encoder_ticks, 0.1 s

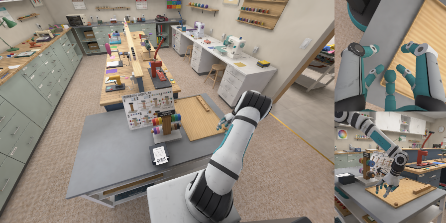R joints 52 55 74 9 73 -32, 431 -420 76, -11 38 -92, 90 -36 -26, 50, tips 0 -53 147, 50 -17 147, 14 20 147, 13 -17 94, -23 -7 147. Torso joints 675. Base. Camera 20 161 844, 67 -20 -71, -28 -96 0
2643,2674,2890,2146,2877,1682,50,0,-53,147,50,-17,147,14,20,147,13,-17,94,-23,-7,147,675,0,0,2048

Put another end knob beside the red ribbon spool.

2617,2681,2876,2084,2892,1630,50,0,-53,147,51,-17,147,14,19,147,13,-17,93,-23,-7,147,675,0,0,2048
